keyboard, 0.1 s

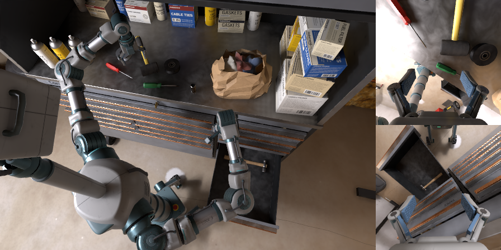R 88 1017 401, 0 100 0, -62 0 78, 96. L -336 832 760, -3 100 1, 94 3 35, 96. Base. Camera 2127, -8 90 43, 100 8 0

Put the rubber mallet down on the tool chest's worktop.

esc
